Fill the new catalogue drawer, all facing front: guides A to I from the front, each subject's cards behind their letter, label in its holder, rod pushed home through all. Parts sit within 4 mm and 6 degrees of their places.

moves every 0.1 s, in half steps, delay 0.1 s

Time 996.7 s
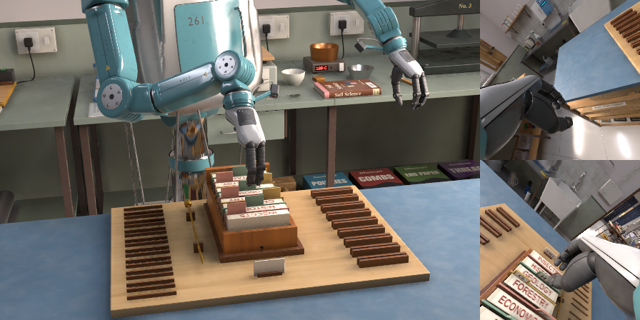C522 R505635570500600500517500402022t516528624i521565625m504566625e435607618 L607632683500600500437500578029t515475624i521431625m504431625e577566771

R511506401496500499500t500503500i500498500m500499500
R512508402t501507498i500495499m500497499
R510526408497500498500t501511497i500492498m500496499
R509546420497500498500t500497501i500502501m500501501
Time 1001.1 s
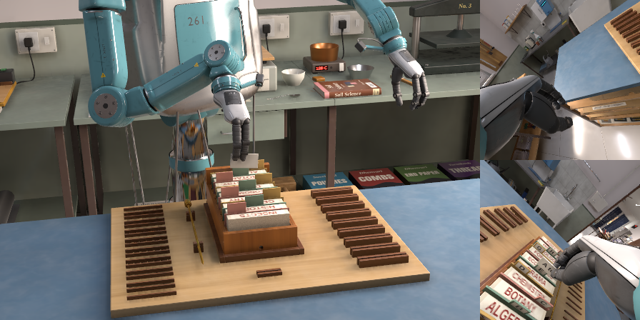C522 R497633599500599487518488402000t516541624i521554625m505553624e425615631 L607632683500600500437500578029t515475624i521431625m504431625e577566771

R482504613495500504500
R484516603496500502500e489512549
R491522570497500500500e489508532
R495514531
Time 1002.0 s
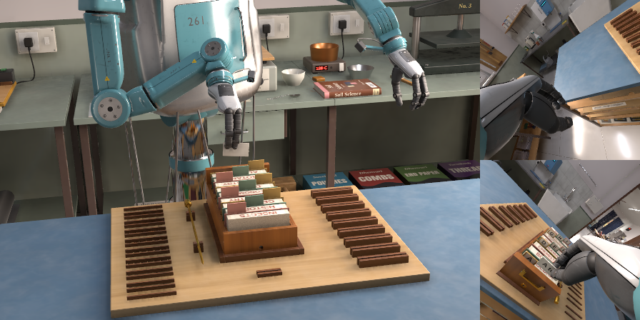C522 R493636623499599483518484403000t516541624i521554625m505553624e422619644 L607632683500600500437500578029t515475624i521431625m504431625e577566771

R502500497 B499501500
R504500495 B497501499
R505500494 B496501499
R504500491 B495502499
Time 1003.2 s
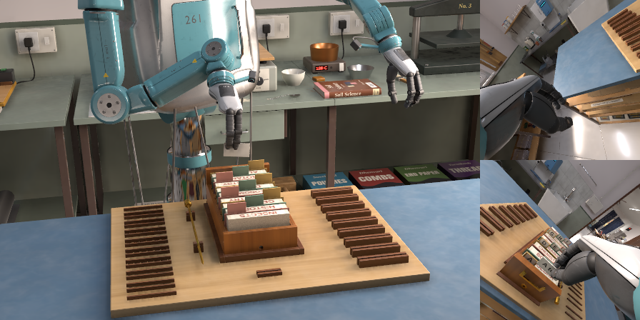C522 R494636622498599484518484403000t516541624i521554625m505553624e421618649 L605632689500600500438500578029t515475624i521431625m504431625e575566777

R511500475498498499500 B488505497
R512500474 B488505497
R513500472 B487505498
R511498471 B486505498
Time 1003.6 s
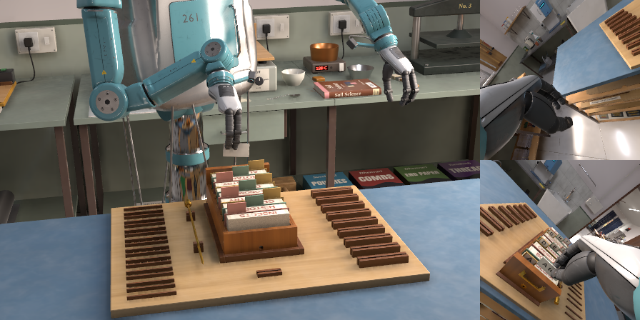C522 R493636622499599483518484403000t516541624i521554625m505553624e421618652 L603632693500600500438500579029t515475624i521431625m504431625e574566781

R511498471e508494479 B486506497
R512500469500498500500 B485506497
R515500469 B485506497
R512500469 B485506497
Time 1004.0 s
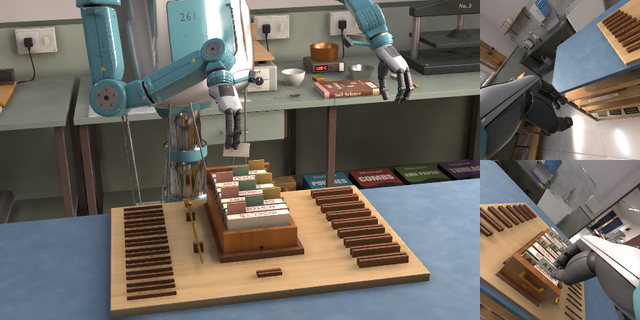C522 R494636622498599483518484403000t516541624i521554625m505553624e420616655 L601632699500600500439500579029t515475624i521431625m504431625e573566787

R514500468 B485506497
R514500468500498500500 B484506497
R514500468 B484507497
R514498468 B484507497
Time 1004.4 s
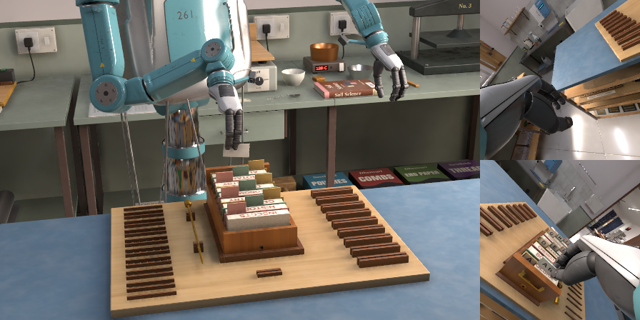C522 R493636622498599483518484403000t516541624i521554625m505553624e420615659 L599632704500600500440500580029t515475624i521431625m504431625e571566793

R514500468500498500500 B484506497
R515500466 B485506497
R512500467 B485506497
R515500469 B485506497
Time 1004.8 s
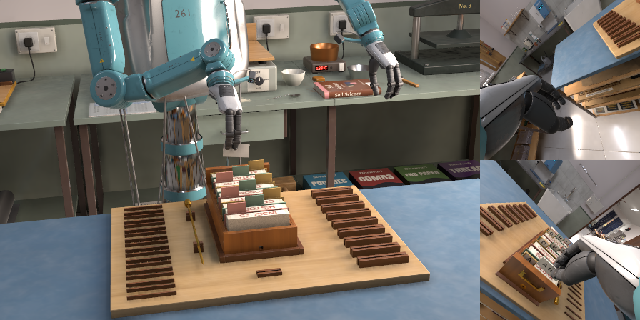C522 R493636622498599483518484403000t516541624i521554625m505553624e420614664 L597632710500600500440500580029t515475624i521431625m504431625e570566799

R514500471498498499500 B485506497
R512500469 B485506497
R510500470e507488480 B486506497
R511500471 B487505498
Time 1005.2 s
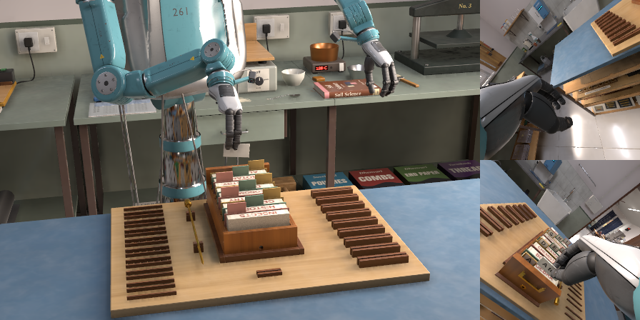C522 R493636622499599483518484403000t516541624i521554625m505553624e420612668 L594632716500600500441500581029t515475624i521431625m504431625e569566805

R513500472 B487505498
R512500474500498500500 B487505498
R509498477 B488505497
R508500479 B489505498
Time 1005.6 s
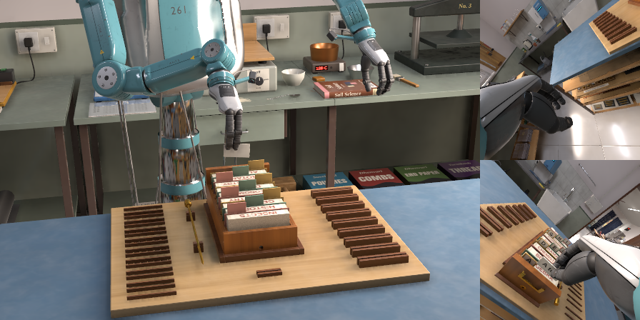C522 R494636622498598483518483403000t516541624i521554625m505553624e420610671 L593632721500600500442500581029t515475624i521431625m504431625e568566810

R511500478 B490504498
R510500480 B490504498
R507500480 B491503498
R506500482500498500500 B492503499
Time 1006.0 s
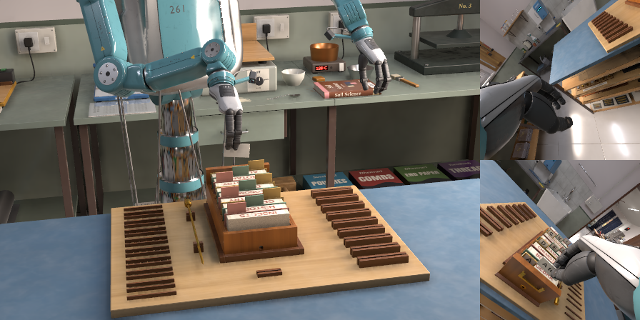C522 R494636622498599483517484403000t516541624i521554625m505553624e421608674 L591632724500600500442500582029t515475624i521431625m504431625e567566814

R506500485 B493503499
R507500488 B494503499
R506500492 B495502499
R503500492 B496501499
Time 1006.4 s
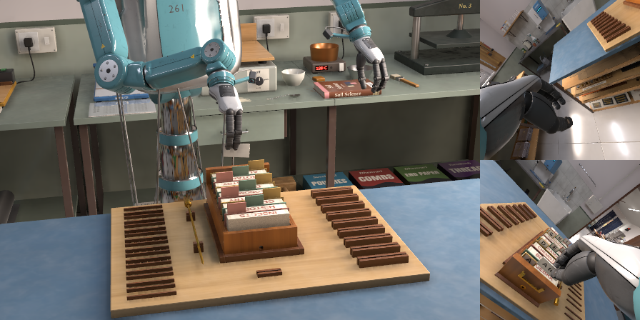C522 R494636622498599483518484403000t516541624i521554625m505553624e421607676 L591632727500600500443500582029t515475624i521431625m504431625e567566817

R503500492 B497501499
R502500494 B498501499
hold
hold
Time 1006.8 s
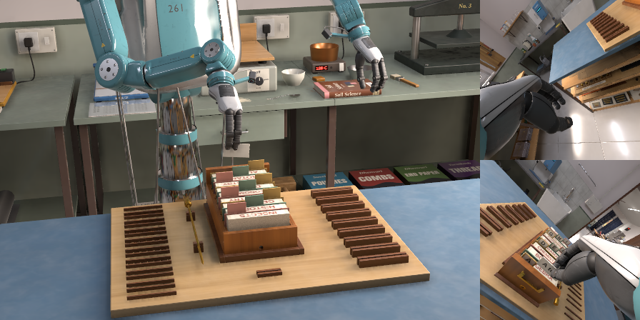C522 R494636622498599483517484403000t516541624i521554625m505553624e421606677 L590632728500600500443500582029t515475624i521431625m504431625e566566818

hold
R498502513497494500500e485500494
R497506528497488500500e473500490
R497512525e478504496
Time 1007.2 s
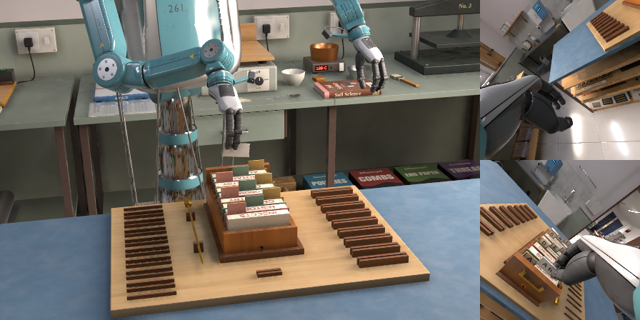C522 R493636623498598482520482404000t516541624i521554625m505553624e420606677 L590632728500600500443500582029t515475624i521431625m504431625e566566818

R498520513e490506503
R499524504
R500522500
R500516500
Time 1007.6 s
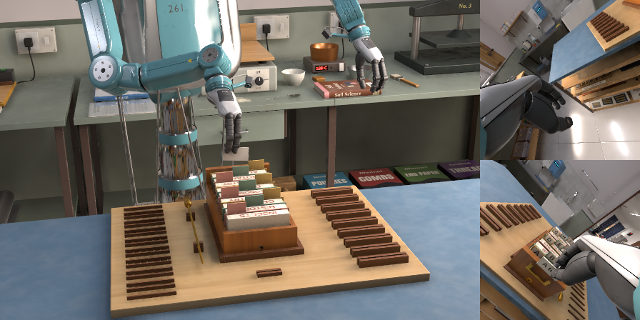C522 R493640626499598482523482404000t516541624i521554625m505553624e417607677 L590632728500600500443500582029t515475624i521431625m504431625e566566818

R500512500
hold
hold
R500500500
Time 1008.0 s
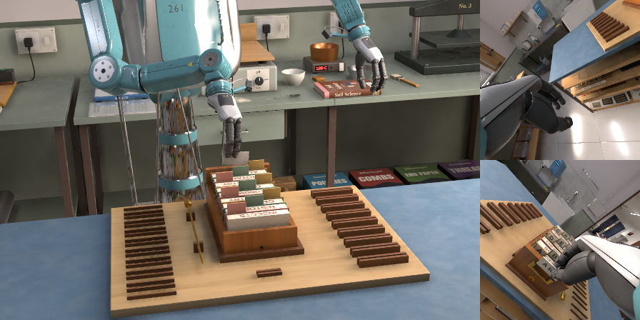C522 R493642626499598482522482404000t516541624i521554625m505553624e417607677 L590632728500600500443500582029t515475624i521431625m504431625e566566818

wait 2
R500500497494494501500
R501502496489490502500
R500504493490494500500
R502506491494498498500
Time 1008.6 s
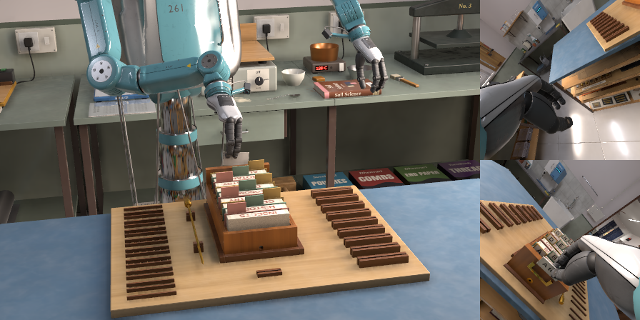C522 R493643625499597477527478406000t516541624i521554625m505553624e416608677 L590632728500600500443500582029t515475624i521431625m504431625e566566818

R502508494
R501508498
R500508500502500501500
R498508499
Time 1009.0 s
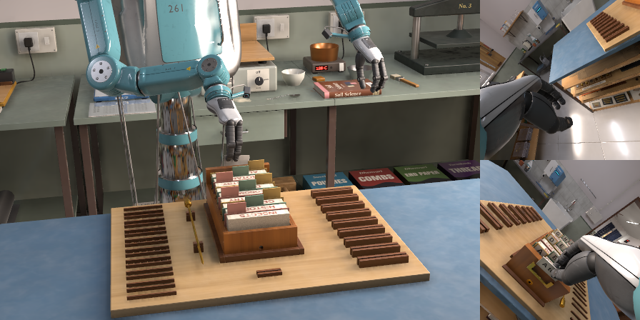C522 R493644624500597475527476407000t516541624i521554625m505553624e415608677 L590632728500600500443500582029t515475624i521431625m504431625e566566818

R501504498503500500500
hold
hold
R500500500
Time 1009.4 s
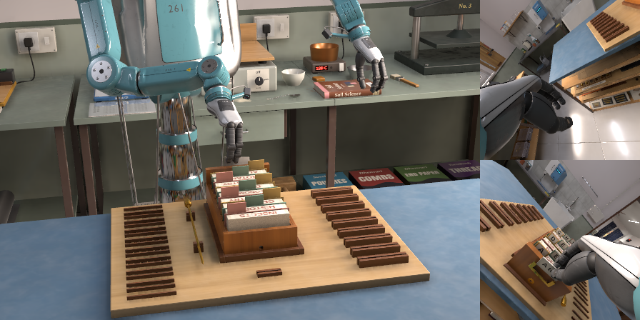C522 R493645624500597477527478406000t516541624i521554625m505553624e416608677 L590632728500600500443500582029t515475624i521431625m504431625e566566818

hold
R503502500502500501500
R506502499504500501500
R502502497508500496500
R497504498512500491500
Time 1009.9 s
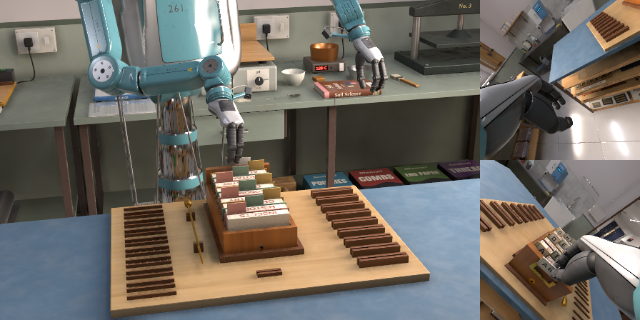C522 R494645624499598478527479406000t516541624i521554625m505553624e416608677 L590632728500600500443500582029t515475624i521431625m504431625e566566818

R494506495513498489500
R492504494514498488500
hold
hold
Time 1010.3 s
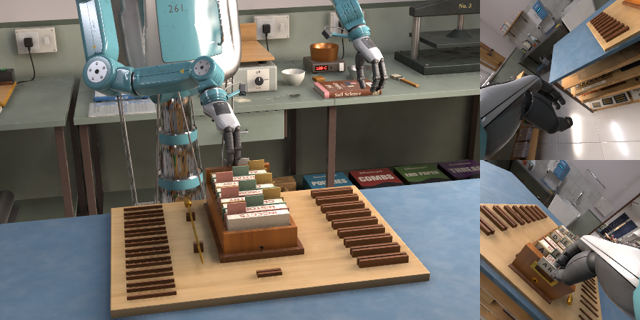C522 R493646623507599488526486405000t516541624i521554625m505553624e414608677 L590632728500600500443500582029t515475624i521431625m504431625e566566818

hold
Rt500495500i499499500m500504500
Ri499497500
Rt502495500m501504500
Rt502493500m501504499
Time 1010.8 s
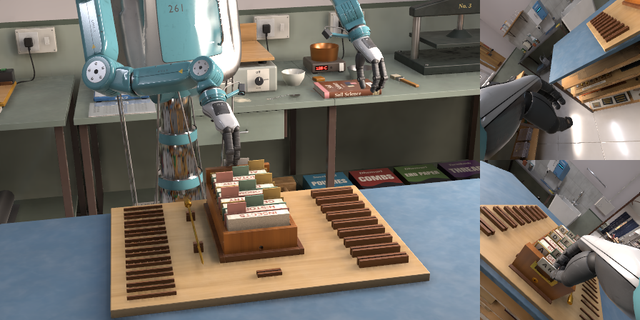C522 R493646623508599488526487405000t516539624i521554625m505554624e413608677 L590632728500600500443500582029t515475624i521431625m504431625e566566818

Rt502492500i500500501m500504499
Rt499491501i500502501m500504500
Rt497490500i501503500m500505500
Rt496491500i501503500m500505500
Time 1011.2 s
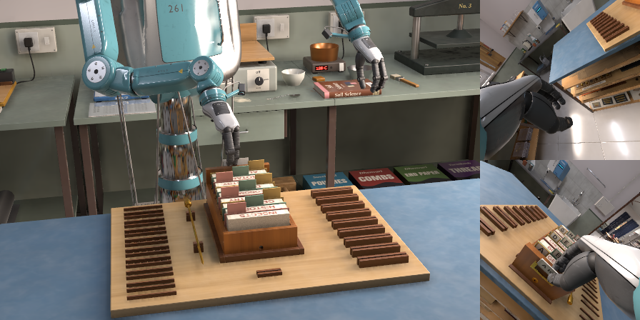C522 R493646623508599488526487405012t518529624i521552626m505560623e413608677 L590632728500600500443500582029t515475624i521431625m504431625e566566818

Rt497494500i501503501m500505501
Rt498498500i500501500m499507502
Rm499506502
Ri499499499
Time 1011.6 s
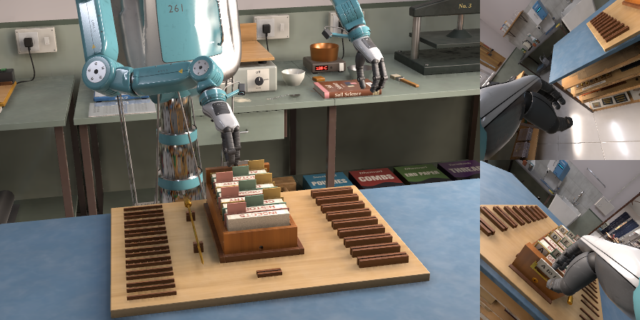C522 R493646623508599488526487405025t514521624i522555626m505566624e413608677 L590632728500600500443500582029t515475624i521431625m504431625e566566818

R501500498
R501498496
R500496493
R499488494m500501500
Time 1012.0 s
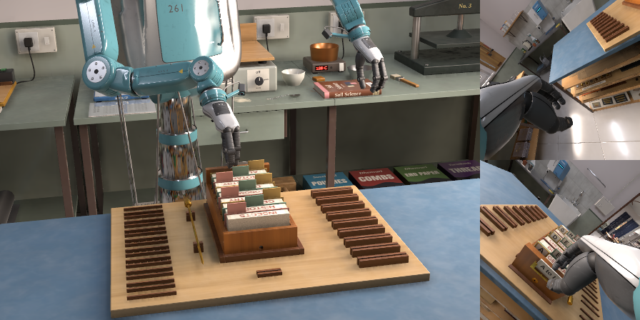C522 R493646623508599488526487404026t514521624i521554625m504570625e413608676 L590632728500600500443500582029t515475624i521431625m504431625e566566818

R500478497
R500470500
R500470500
R500474500
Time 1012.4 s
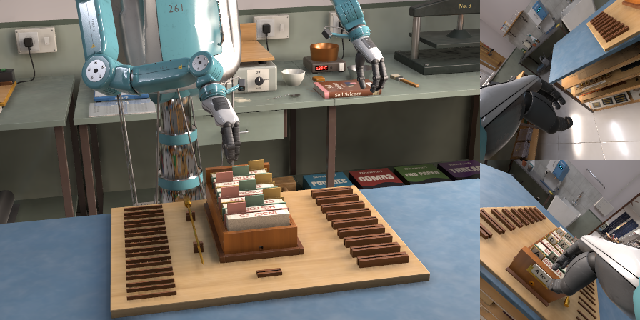C522 R493642622508599488526486405026t514521624i521554625m504571625e413607675 L590632728500600500443500582029t515475624i521431625m504431625e566566818

R500480500
R500488500
hold
hold
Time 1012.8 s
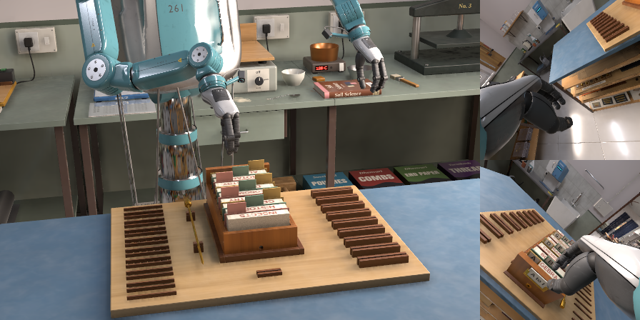C522 R493638622508599488526487404026t514521624i521554625m504571625e414606675 L590632728500600500443500582029t515475624i521431625m504431625e566566818

hold
R500490500
R500482500e498492489
R500484500
hold
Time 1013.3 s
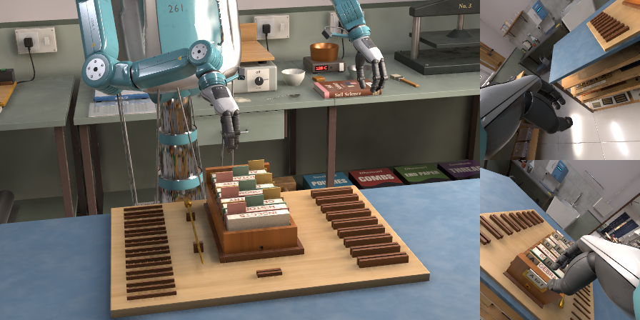C522 R493636622508599488526486405026t514521624i521554625m504571625e414606674 L590632728500600500443500582029t515475624i521431625m504431625e566566818

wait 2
Rt500499500i501503501
Rt500492501i502515503m500506501
Rt501481502i502525504m500517502
Rt502475501i502541500m501526502
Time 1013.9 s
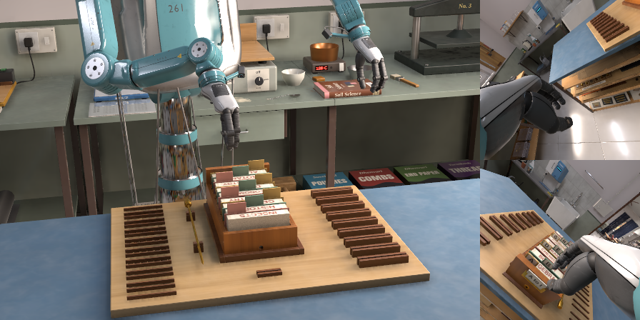C522 R493635622508599488526487405031t514519624i521559626m504572625e414605673 L590632728500600500443500582029t515475624i521431625m504431625e566566818

Rt502476498i501530498m502528499
Rt501484497i501521496m502518498
Ri501512497m501510498
hold
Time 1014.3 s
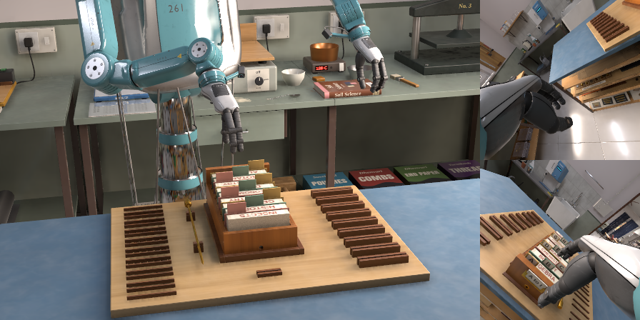C522 R493635622508599488526487404094t516491624i523598626m506603626e414605673 L590632728500600500443500582029t515475624i521431625m504431625e566566818

Ri500504499
R489500492502500501500t500505501i500492501m500494500
R470502480503500502500t500511501i500486501m500488500
R448504467506500505500t500513501i500487500m500488500
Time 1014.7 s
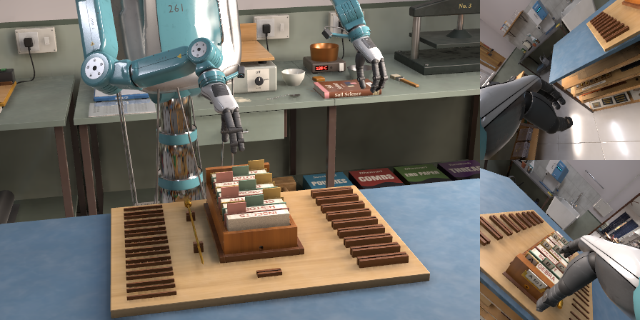C522 R492635622507599489527487404096t515489623i524603625m506605625e413605673 L590632728500600500443500582029t515475624i521431625m504431625e566566818

R433506456511500505500t500512500i500490500m500488500
R423508449511502505500t499511500i500489500m500488500
R422512448510502507500t499512500i500488500m500488500
R433530453508502506500t500512500i500489500m500488500
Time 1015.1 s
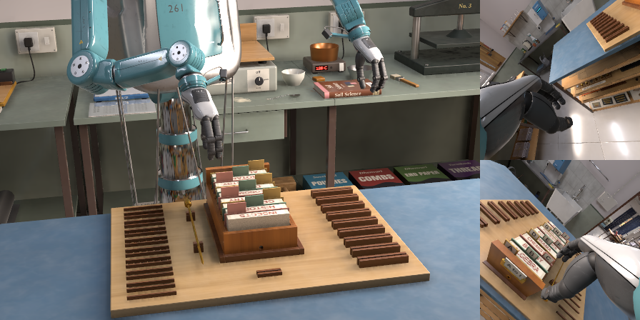C522 R479636613504600495526494404068t515505624i524587626m506589625e405603669 L590632728500600500443500582029t515475624i521431625m504431625e566566818

R450556461506500505500t500511500i500488500m500488500
R471576471505500504500t500510500i500495500m500488500
R489584482t500509500i500494500m500495500
R500576490t500503500m500496500
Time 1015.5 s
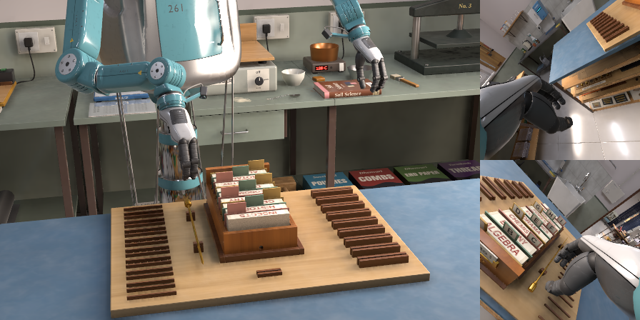C522 R468647605500600500526500403039t515518625i524573626m506573625e399602668 L590632728500600500443500582029t515475624i521431625m504431625e566566818

R501556496498500499500t500503500
R501534498t501506499i499496499m500495499
Rt500502500i500499500m500499500
hold
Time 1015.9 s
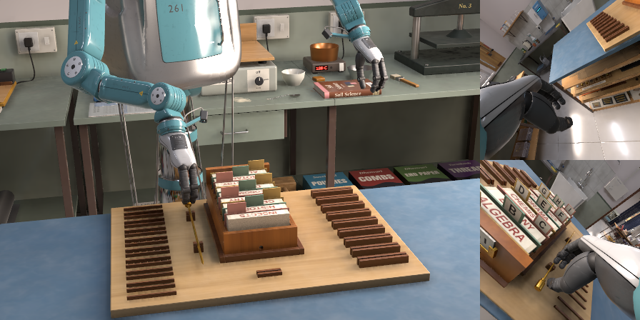C522 R468659604500600500526500403030t515524624i524569625m506569625e402604670 L590632728500600500443500582029t515475624i521431625m504431625e566566818

hold
R500500500
Rt515494500i497515500
Ri497520501
Rt514496500
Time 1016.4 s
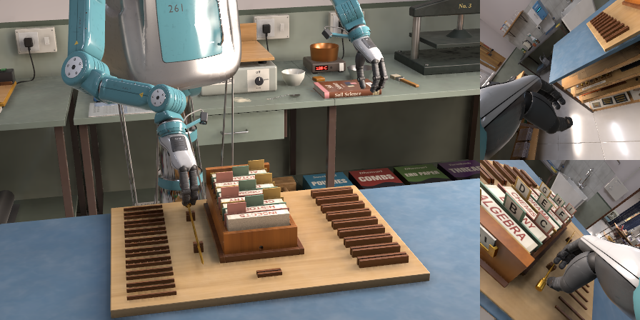C522 R468660604500600500526500403032t518524625i523572626m506569625e402604671 L590632728500600500443500582029t515475624i521431625m504431625e566566818

Rt507498499i499509500
Ri499507500
Ri500506500
Ri500505500
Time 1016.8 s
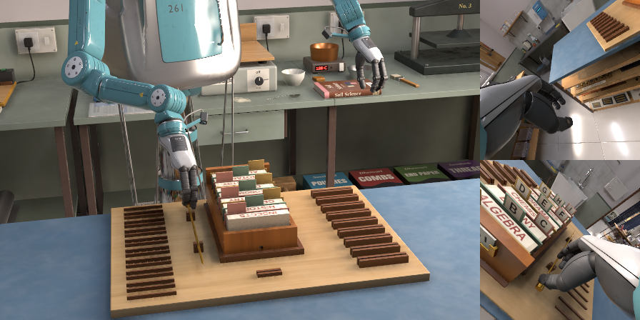C522 R468660604500600500526500403045t532519624i521589626m506569625e402604671 L590632728500600500443500582029t515475624i521431625m504431625e566566818

Ri500505500
Ri500505499
Ri500507498
Ri500506498
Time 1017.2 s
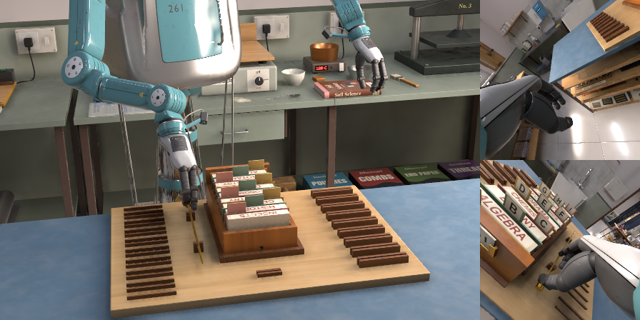C522 R468660604500600500526500403049t533519624i521598627m506569625e402604671 L590632728500600500443500582029t515475624i521431625m504431625e566566818

hold
hold
R506506472
R509514447
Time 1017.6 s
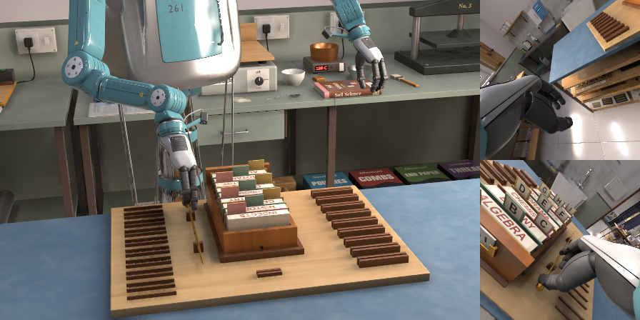C522 R468660604500600500526500403052t533519624i521602625m506569625e402604671 L590632728500600500443500582029t515475624i521431625m504431625e566566818

R509518457
R502520484
R500518500
R499518502
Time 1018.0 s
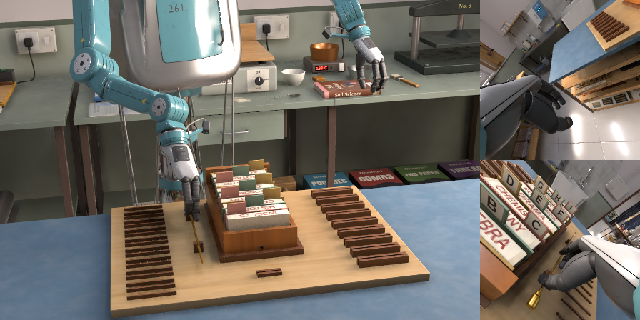C522 R469663596500600500526500403052t533519624i521603625m506569625e409601667 L590632728500600500443500582029t515475624i521431625m504431625e566566818

R500518500
R501516498500502500500
R503512500500512500500i500503499
R506508502500522500500i500504498
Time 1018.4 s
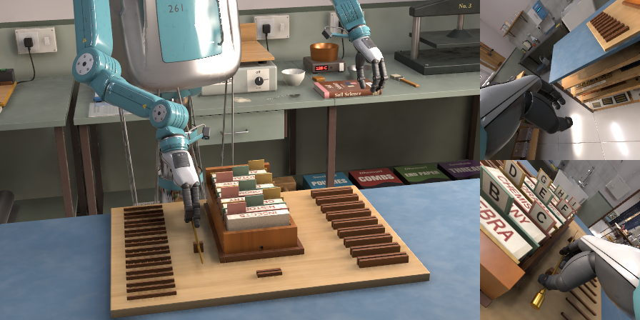C522 R469667596500600500526500403052t533519624i521603625m506569625e410602668 L590632728500600500443500582029t515475624i521431625m504431625e566566818

R508506503500526500500i500505498
R509506502500524500500i498506497
R504506501502514501500i497508496
R502504501502506501500i495508496
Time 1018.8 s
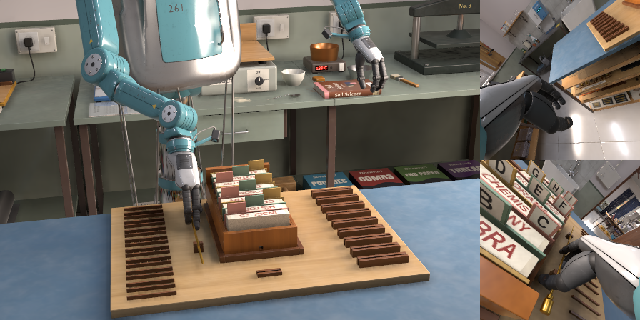C522 R471668596501600500512500401053t533519624i523605625m506569625e416602669 L590632728500600500443500582029t515475624i521431625m504431625e566566818

Ri494508496
Ri493508496
Rt487502501i492508496
Rt482502501i492506497
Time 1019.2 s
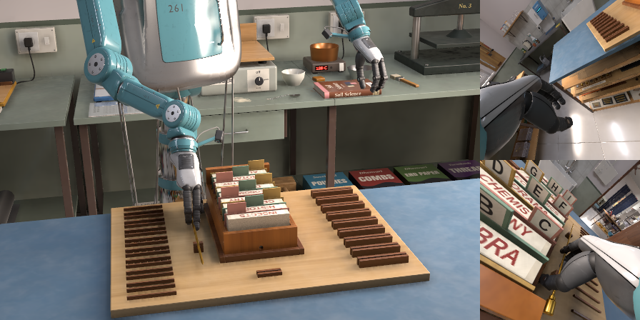C522 R471668597500600500507500400055t533519624i522607624m505570626e417602670 L590632728500600500443500582029t515475624i521431625m504431625e566566818

Ri492503498
Ri493499500
Ri493496501
Ri494493502
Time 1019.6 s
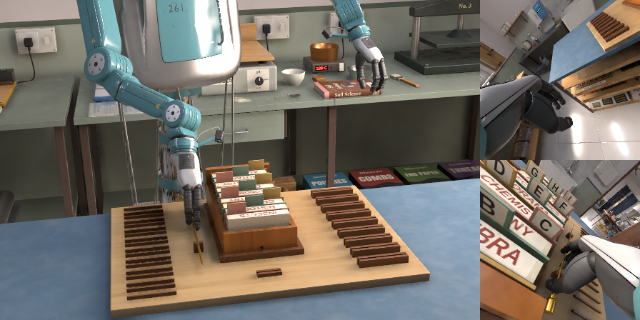C522 R471668597500600500508500400054t516520625i521607624m505571626e417602670 L590632728500600500443500582029t515475624i521431625m504431625e566566818

Rt498501499i494492502
Rt497502499i495491502
Rt496502499m502500500
Rt496501499i496496501
Ri496501499m502501500
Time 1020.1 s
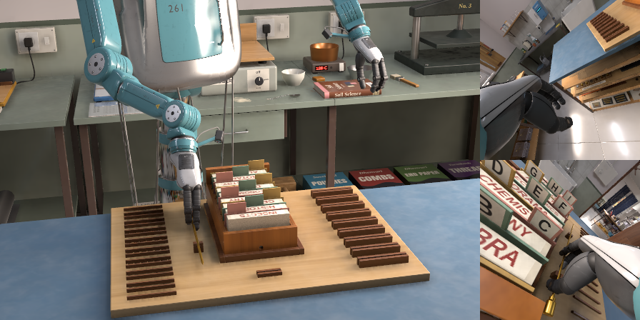C522 R471668596500600500508500400049t515521624i520601626m505570625e417602669 L590632728500600500443500582029t515475624i521431625m504431625e566566818

R497504500
hold
hold
hold
hold
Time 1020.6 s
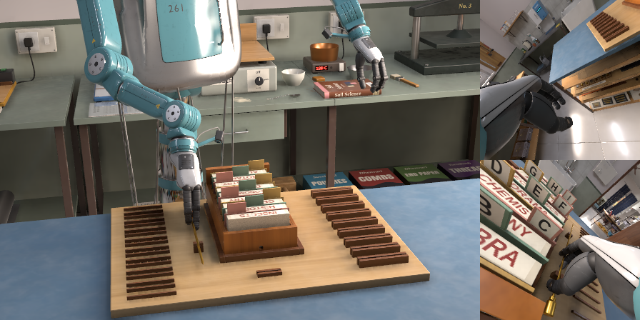C522 R471668596500600500507500400049t515521624i521600626m505570625e417602669 L590632728500600500443500582029t515475624i521431625m504431625e566566818

R499500502
hold
R497496500
R498492499500498500500e490496493
R498486499
R498480499500500500500
R500478500
